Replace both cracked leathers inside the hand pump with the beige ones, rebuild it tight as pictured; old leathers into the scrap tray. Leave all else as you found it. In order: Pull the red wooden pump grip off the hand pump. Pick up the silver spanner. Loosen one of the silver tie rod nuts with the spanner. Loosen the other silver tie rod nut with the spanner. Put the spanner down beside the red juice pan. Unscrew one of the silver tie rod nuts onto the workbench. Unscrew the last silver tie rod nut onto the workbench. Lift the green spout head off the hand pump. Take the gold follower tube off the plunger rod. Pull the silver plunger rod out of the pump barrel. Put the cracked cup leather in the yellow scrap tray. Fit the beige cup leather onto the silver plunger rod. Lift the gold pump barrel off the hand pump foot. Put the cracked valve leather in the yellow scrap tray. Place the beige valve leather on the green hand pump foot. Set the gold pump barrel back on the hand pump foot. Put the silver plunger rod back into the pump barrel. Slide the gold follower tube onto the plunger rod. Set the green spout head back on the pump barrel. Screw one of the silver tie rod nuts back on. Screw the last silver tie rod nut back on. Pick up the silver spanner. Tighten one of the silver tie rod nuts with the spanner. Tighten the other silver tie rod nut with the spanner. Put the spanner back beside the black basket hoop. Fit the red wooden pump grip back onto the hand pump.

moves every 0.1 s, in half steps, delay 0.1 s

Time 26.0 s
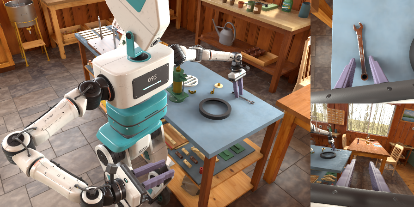C537 R510680400582514555555500417040e392657403 L641763622518596479425500434040e560680612

hold
hold
hold
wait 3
L500480500
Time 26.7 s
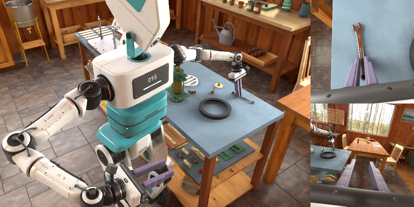C537 R510680400582514555555500417040e392657403 L641763622518596479425500434012e560680612

L500456500
L500430500e486476517
L500408500e486472519
L498400500e488470517
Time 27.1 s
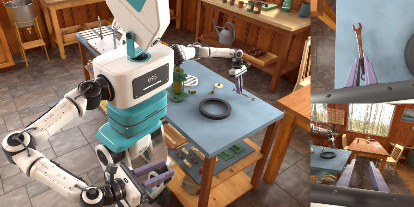C537 R510680400582514555555500417040e392657403 L641751622519596479425500434012e557675616

L498406498e495468514
L500444498e499482506
hold
L502500500
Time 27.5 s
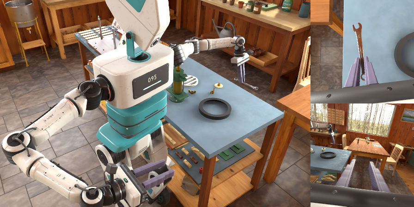C537 R510680400582514555555500417040e392657403 L641735622518596479425500434012e556671617

hold
B499500500
B495500498
B487500494
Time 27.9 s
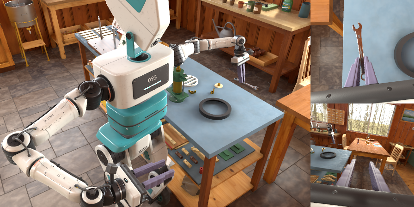C537 R510680400582514555555500417040e392657404 L641735622518596479425500434012e556671618

B478500489
B469500484
B460501480
B453501477
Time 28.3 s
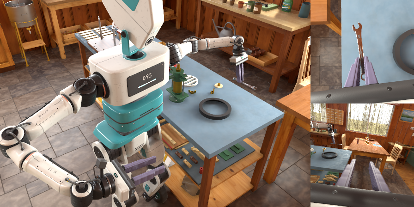C537 R498680407584514552552500415040e378657417 L638735623517596479422500437012e552671623

R498498502 B447501474
B442502472
L500498498 B438502470
B435502468
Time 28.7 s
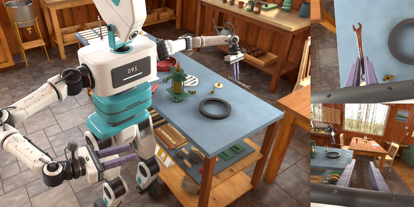C537 R473680424589514544545500411040e353657445 L630735628515596477417500444012e544671636

B433502467
B433502466
B434502467
B435502468
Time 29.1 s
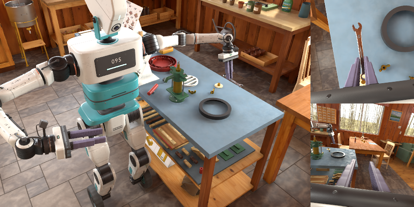C537 R444680447593514535535500406040e327657481 L621735633513596476412500452012e537671650

B438502470
B443502472
B449501475
B456501478
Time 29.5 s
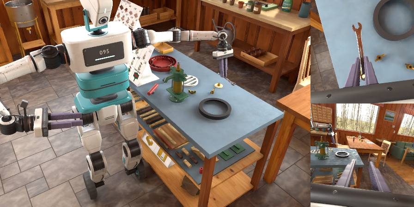C537 R420680471596514526526499404040e307657514 L614735640511596474408500461012e531671664

L500500500 B463501481
B470500485
L500500502 B479500490
B489500494
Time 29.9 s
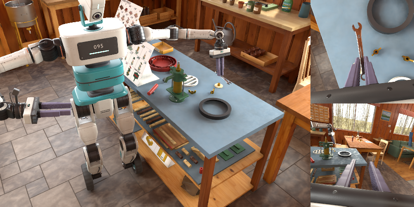C537 R407680485597514521521499402040e298657532 L610735644509596474406500466012e529671671

R502502498 B497500499
B500500508
L500500498 B500500519
B500500529
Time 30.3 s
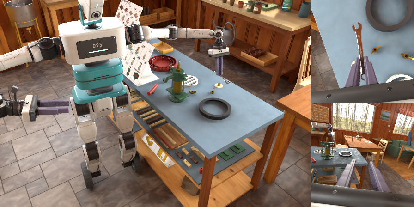C537 R408680486597514522522500403040e300657530 L609735648510596474406500465012e527671675

R502500500 L500500504 B500500538
B499500547
R502500500 L500500502 B499500556
B500500563
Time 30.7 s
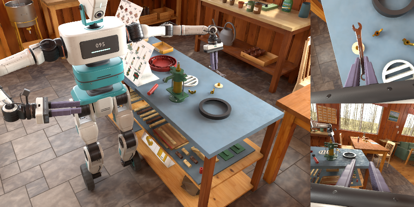C537 R424680487593514534535500406040e312658514 L602735673513596475412500453012e517671690

L500500502 B500500568
B500500572
B500500576
B500500577
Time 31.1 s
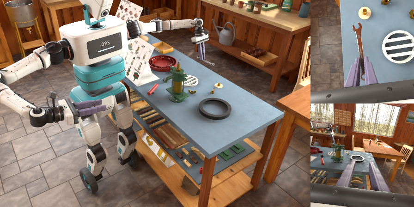C537 R451680492583514554554500416040e336658494 L584735712518596479424500435012e496671711

R502500500 B500500577
R500500500500500500500 L500500500 B500500576
B500500573
B500500568
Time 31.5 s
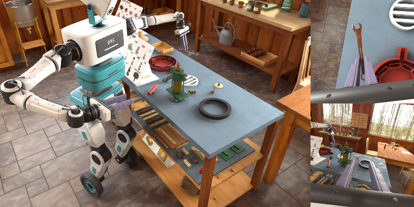C537 R477680504568514572573500432040e365658479 L555735750522596483442500419012e470671727

B500500562
B500500556
B500500548
L502500498 B500500539
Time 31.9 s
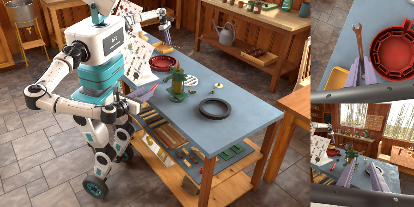C537 R496680518553514584584500446040e389658473 L526735774525596488458500409012e448671735

R498500498 B500500529
L502498498 B500500519
B500500508
R500500498 L502500498
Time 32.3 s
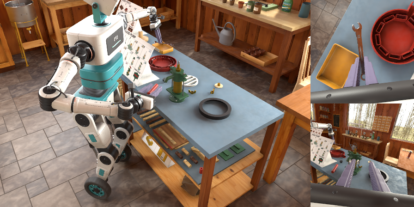C537 R503680525546514587588500453040e398658471 L513735782526596490465500406012e440671737

L502500498
hold
hold
L511480451500494500500
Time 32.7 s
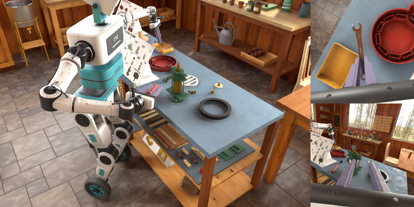C537 R503680524547514587588500453040e397658471 L514735781526596490465500406012e441671737

L524460402500490500500e452508493
L525452384500490502500e461508492
L525452384498488502500e480504496
L527454384498488502500e492500499
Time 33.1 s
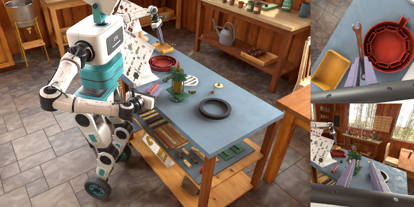C537 R503680524547514587588500453040e397657471 L518727761526596493472501404012e432672736

L527454384496488500500e504494502
L527454384496488500500e518494504
L527454384498488502500e529490507
L527454384498488500500e541484508
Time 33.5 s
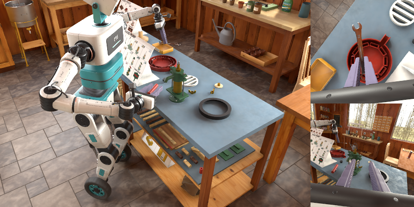C537 R503680524547514587588500453040e397658471 L525717736526596495482500402012e435671737

L525454384498490500500e549478509
L523456384498490500500e560476508
L519458383498488500500e570470505
L513460383498488502500e578464502
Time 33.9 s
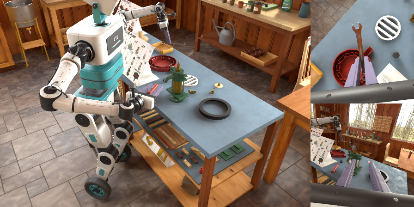C537 R503680524547514587588500453040e397657471 L530708714527596498489501401012e444667739

L509462382498488500500e583458496
L503466382498488500500
L499468381498488500500
L494470381498488500500
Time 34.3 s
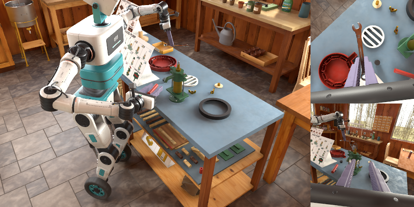C537 R503680524547514587588500453040e397658471 L532699684526596501500501400012e469654736

L490474380498488500500
L484476380498488500500e600432439
L480476377498488500500e596422427
L478476377498486500500
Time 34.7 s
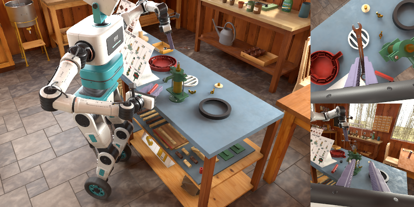C537 R503680525547514587588500453040e397657471 L529693658527596503509501400012e491638723

L478478379498486500500
L478480379498488500500
L476480379498488500500
L477484381498488500500e544448378
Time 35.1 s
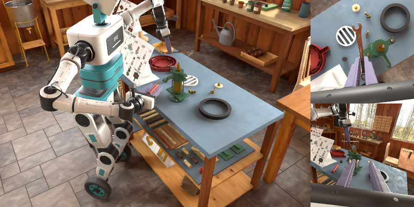C537 R503680525547514587588500453040e397657471 L524689631526596506519501402012e509624698

L479492389498488500500
L481506406498488498500
L486522420496488498500
L490536439
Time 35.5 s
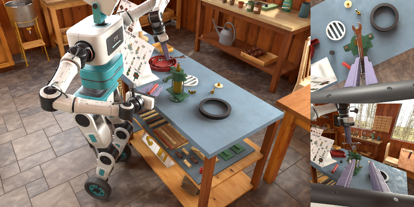C537 R503680524547514587588500453040e397658471 L520689608527596509529501404012e514618674

L492550455498498500500
L497566472
L498572484
L499546494
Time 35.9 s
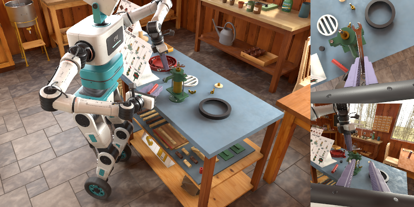C537 R503680524547514587588500453040e397658471 L518701599526596509531500405012e518624664

L500514500
hold
hold
L494522495500502500500
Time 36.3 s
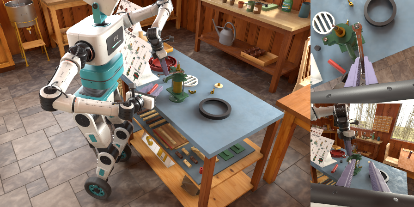C537 R503680524547514587588500453040e397658471 L518705599527596508531500405012e518625664

L491542493
L500532498502502500500
L513510507e501502508
L519500512e498494516
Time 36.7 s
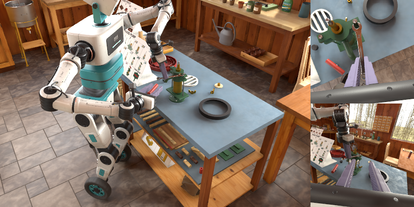C537 R503680524547514587588500453040e397658471 L518711598527596509530501404012e519628663

L519500512
L511500507
hold
hold
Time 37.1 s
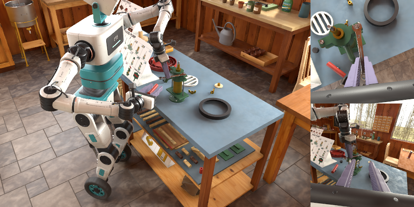C537 R503680524547514587588500453040e397657471 L521711600526596509529501404012e519627665

hold
L504500496500496500500
L507500493500494500500
L507502489500494500500
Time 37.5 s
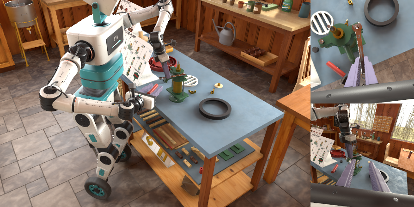C537 R503680524547514587588500453040e397657471 L521711599526596509532501405012e519627664

L507500489
L509500487
L510500485498498498500
L512500481
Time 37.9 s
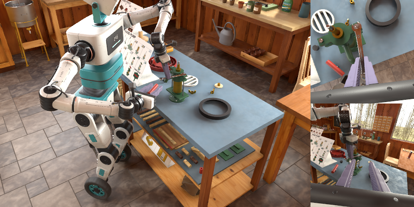C537 R502679525547514587588499453040e397657471 L521711598525596511534502406012e519628662

L514498477496496498500
L517498473494492497500
L517498470492490495500
L519498470492488495500
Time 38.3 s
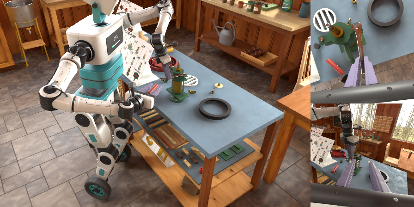C537 R502679525547514587588499453040e397657471 L522711597524596514539504408012e519628659

L521498470492484495500
L523498468492480495500
L523498468492476495500
L525498468492472495500
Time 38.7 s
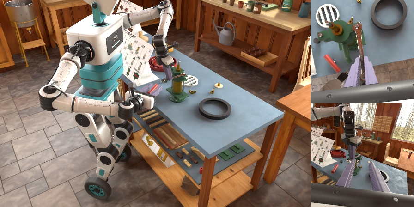C537 R502679525547514587588499453040e397657471 L523711594521596517552504415012e519629654

L527498470494470495500
L527498472494466495500
L529498475495464493500
L528498479497464494500
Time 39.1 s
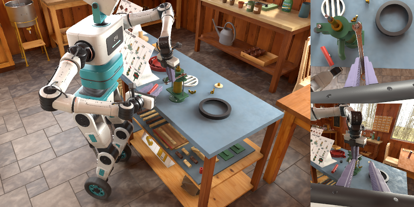C537 R503680524547514587588500453040e397657471 L528711589518596521572502430012e519630648

L526498482498466496500
hold
L502500502500500498500
hold
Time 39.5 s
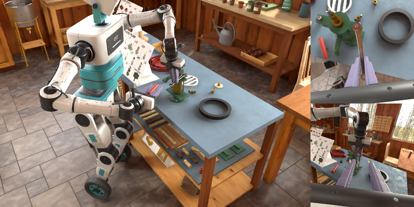C537 R503680524547514587588500453040e397657471 L530711587516596522581500441012e518631646

L500500504
hold
hold
L493498485502500500500
L485496470502502500500
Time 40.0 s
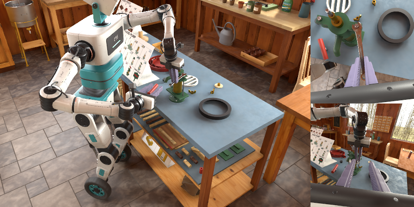C537 R503680524547514587588500453040e397657471 L530711587516596522580500440012e518631644

L485478468
L490458477
L497442492500506502500
L503438506501518506500
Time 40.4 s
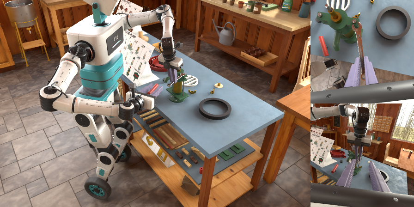C537 R503680524547514587588500453040e397657471 L528705581516596522579501439012e516628640

L512448525503548514500
L518460540506576525500
L525468553505588529500
L530474559503592526500
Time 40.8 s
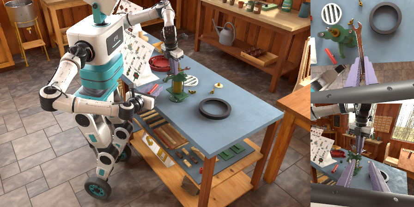C537 R503680524547514587588500453040e397657471 L531694587511598518545511412012e518626652

L528480559502592524500
L527482555500592524500
L527482553498594522500
L527482553496594522500
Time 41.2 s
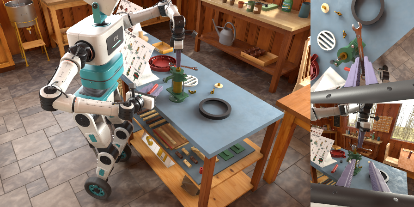C537 R503680524547514587588500453040e397657471 L537689600503599512474513404012e519629667

L525482555494594520500
L527482555492594517500
L527482555490594517500e491498547
L529482557488594517500e488490545
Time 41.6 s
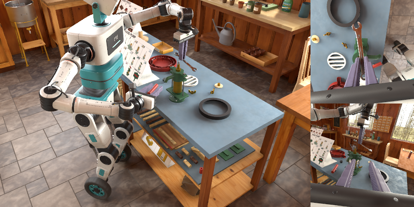C537 R503680524547514587588500453040e397657471 L543685612495600507416500446012e519632678

L530484559485592515500e490500543
L528488559483592512500e490500537
L527494555483594510500e489500533
L525498549481594508500
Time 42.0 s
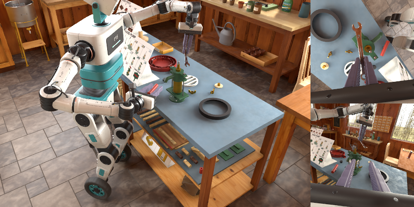C537 R503680525547514587588500453040e397658471 L549682625487599501402487514012e516632686

L522506544477592508500
L518514542475592508500e496514522
L517520536475592506500e497508514
L515524530476586504500e499514510
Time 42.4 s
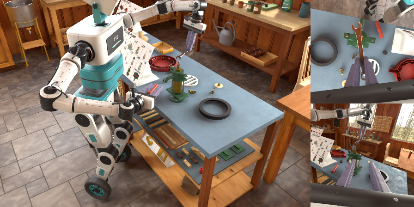C537 R503680524547514587588500453040e397658471 L553684634480598495430489571012e516634690

L514532525482560502500
L512536523490528501500
L508544519498510500500
L507550513
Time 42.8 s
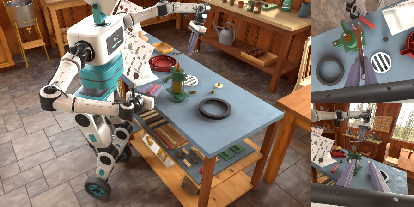C537 R503680524547514587588500453040e397658471 L556692641475596492469500595012e515640693

L503560506
L502562504
L500540502
L500512500498500500500
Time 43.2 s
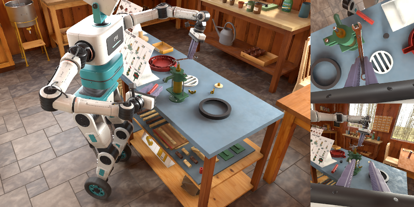C537 R503680524547514587588500453040e397658471 L557705642475596493470499595012e515644695

hold
hold
L506524501500502502500
L510542503
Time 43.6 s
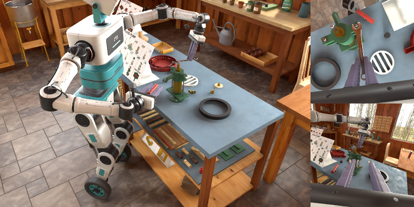C537 R503680524547514587588500453040e397658471 L557705642475596492470500595012e516645694

L500532498502502500500
L489510491
L481498488
L481498488
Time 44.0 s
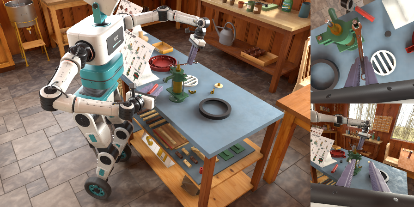C537 R503680524547514587588500453040e397658471 L556711641474596493471499596012e516647694

hold
L496500498
hold
hold
L496500504498496502500
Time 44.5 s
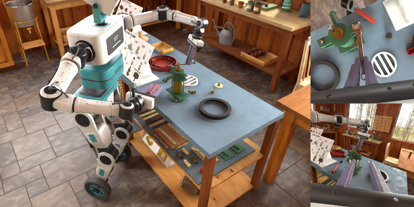C537 R503680525547514587588500453040e397658471 L555711640475597493471499596012e515647695

L493500507498494502500
L493498509
L491498511502498502500
L491498513502498502500
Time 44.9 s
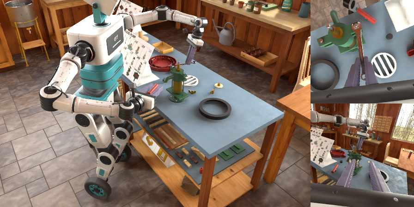C537 R503680524547514587588500453040e397658471 L554711642475597491468501595012e514647698

L490500515
L488500517502498502500
L486500521502496504500
L484500525504494504500
